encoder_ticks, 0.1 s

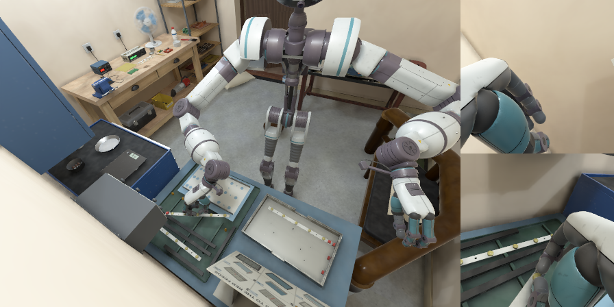R joints 55 41 -64 99 16 -92 115, 733 -244 109, 26 9 -96, 50 -87 6, 0, tips 24 47 133, 27 75 135, 9 55 85. L joints 25 72 -24 123 8 -63 73, 665 472 332, 50 20 -84, -79 -29 -54, 14, tips 22 -41 153, 30 -75 155, 6 -76 155. Torso joints 565. Base. Camera 1038 142 992, -59 -33 -74, -38 92 -10
2673,2511,1315,3177,2229,1001,3361,0,24,47,133,27,75,135,9,55,85,2338,2865,1773,3442,2142,1328,2875,14,22,-41,153,30,-75,155,6,-76,155,565,0,0,2048

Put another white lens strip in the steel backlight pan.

2684,2537,1304,3232,2247,1051,3291,0,25,50,132,27,72,134,9,55,82,2338,2865,1773,3443,2142,1327,2874,15,22,-40,153,30,-76,155,6,-76,155,565,0,0,2048
